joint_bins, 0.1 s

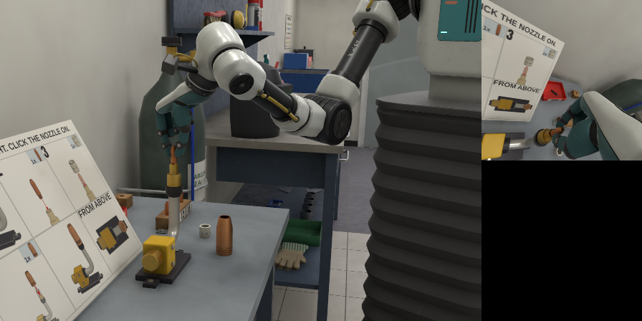R joints 31 6 86 -34 -111 73, 487 -379 1039, 0 0 -100, -1 -100 0, 2, tips 14 34 124, 16 58 126, 6 45 63, -10 43 56, -22 42 51. Torso joints 462. Base. Camera 1182 363 1256, -75 -62 -23, -64 77 2

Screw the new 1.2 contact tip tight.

120 132 142 139 138 106 18 128 127 128 128 129 128 128 128 128 128 128 128 128 128 128 128 128 128 128
